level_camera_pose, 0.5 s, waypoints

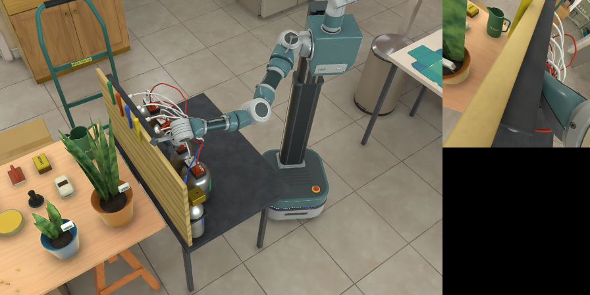R -194 1338 1055, 0 98 -21, -48 18 86, 0, tips 15 44 123, 23 51 125, 6 51 124, -10 40 64, -21 39 58. Base. Camera 2334, 1 77 64, 100 -1 0
R452834514500598479452518586000t500500500i500500500m500500500r500500500l500500500 B500500500

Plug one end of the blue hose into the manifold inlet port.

R451834511499598479452518586000t501502500i500499500r499501495l501501496
